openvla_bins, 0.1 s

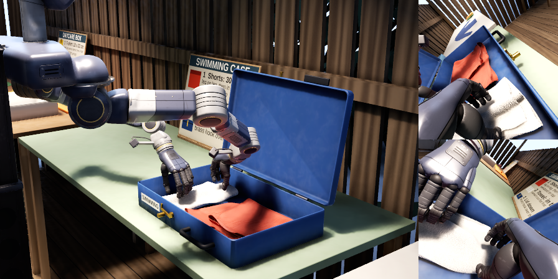R 37 144 1818, -8 90 44, -45 -42 79, 45, tips 15 17 124, 21 77 125, 4 77 125, -13 77 122, -28 79 109. L -117 172 1779, 5 97 24, -64 -15 75, 52, tips 15 -13 125, 21 -80 126, 4 -79 125, -13 -80 121, -28 -81 109. Base. Camera 716, -1 -96 -28

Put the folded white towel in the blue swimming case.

128 128 128 128 128 128 119 128 128 128 128 128 128 128 128 128 128 128 128 128 128 128 128 128 128 128 128 128 123 128 122 127 128 130 128 128 130 128 128 127 128 128 128 128 128 128 128
